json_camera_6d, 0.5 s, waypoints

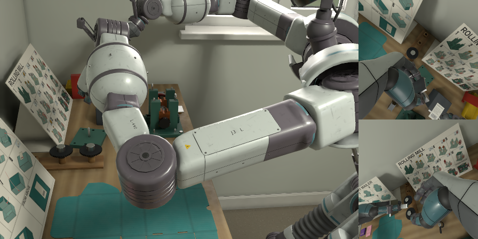R -232 -197 1327, -2 88 -47, -91 18 38, 38, tips 21 29 154, 34 87 155, 9 87 154. L -268 -115 1242, -7 8 99, 45 -89 10, 34, tips 22 -32 152, 33 -86 154, 9 -86 154. Base. Camera 758, 5 -88 -47
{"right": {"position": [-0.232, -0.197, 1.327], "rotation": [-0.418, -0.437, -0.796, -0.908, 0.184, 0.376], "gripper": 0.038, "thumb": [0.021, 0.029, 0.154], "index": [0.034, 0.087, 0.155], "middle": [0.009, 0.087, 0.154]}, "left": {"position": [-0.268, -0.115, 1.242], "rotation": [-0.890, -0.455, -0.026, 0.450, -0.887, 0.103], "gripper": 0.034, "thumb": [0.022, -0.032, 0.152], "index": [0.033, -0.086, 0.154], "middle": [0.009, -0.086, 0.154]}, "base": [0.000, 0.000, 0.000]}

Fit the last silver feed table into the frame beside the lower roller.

{"right": {"position": [-0.225, -0.206, 1.305], "rotation": [-0.167, -0.145, -0.975, -0.951, -0.236, 0.198], "gripper": 0.038, "thumb": [0.022, 0.029, 0.154], "index": [0.034, 0.088, 0.155], "middle": [0.009, 0.087, 0.154]}, "left": {"position": [-0.271, -0.117, 1.241], "rotation": [-0.906, -0.423, -0.008, 0.419, -0.899, 0.126], "gripper": 0.019, "thumb": [0.022, -0.043, 0.150], "index": [0.032, -0.076, 0.152], "middle": [0.008, -0.076, 0.150]}, "base": [0.000, 0.000, 0.000]}
